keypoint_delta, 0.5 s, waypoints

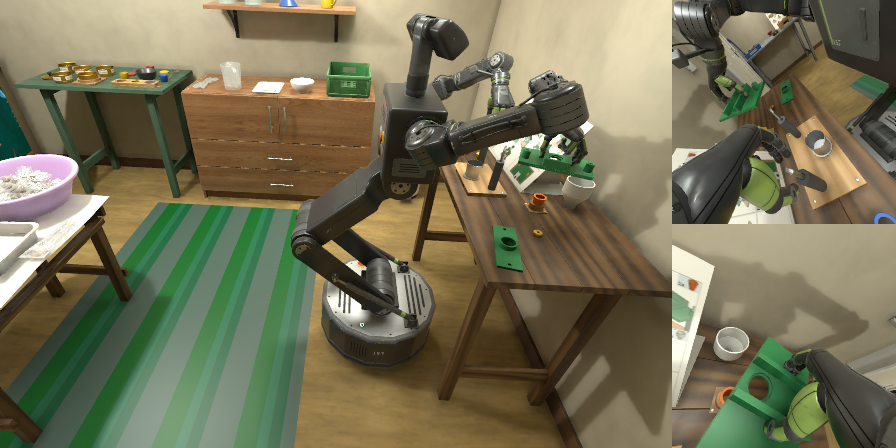R 683 461 990, 0 100 1, 88 0 -48, 65, tips 15 6 125, 24 86 125, 6 86 125, -10 42 56, -22 41 51. L 596 483 1307, -2 100 -1, 1 1 100, 37, tips 15 -21 124, 23 -72 125, 6 -73 125, -10 -41 62, -22 -39 56. Base. Camera 1476, 2 60 80, 100 -3 0

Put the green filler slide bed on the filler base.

R472484556505501460496501542t501516499i499492500m500492499r500500500l501499501 L474420548447499545557500456t500529500i500471500m500471500r500500503l501501503 B500500500
